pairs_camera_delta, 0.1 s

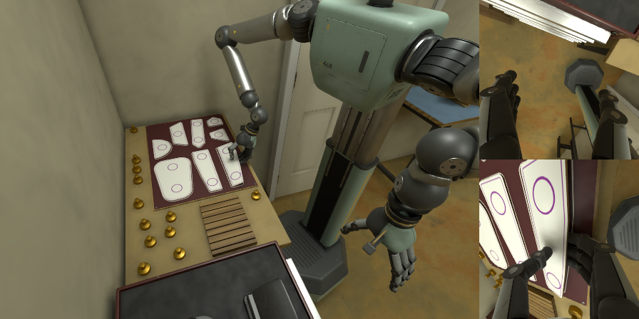R -15 -7 1181, -42 75 51, 86 14 49, 21, tips 0 -20 145, 23 18 147, 0 18 146, -23 18 146. L 309 220 598, -1 73 68, -55 -57 61, 126, tips 0 76 145, 23 -74 147, 0 -74 147, -23 -74 147. Base. Camera 1676, 2 -74 -67

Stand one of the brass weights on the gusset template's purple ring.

R: position x=+10 y=-5 z=-1 rotation rx=+0.0 ry=+0.0 rz=+0.1 grip=-1 thumb thumb_x=+0 thumb_y=+0 thumb_z=+0 index index_x=+0 index_y=+0 index_z=+0 middle middle_x=+0 middle_y=+0 middle_z=+0 ring ring_x=+0 ring_y=+1 ring_z=+0 | L: position x=+0 y=+0 z=+0 | base forward=+0 left=+0 turn_left=+0.0
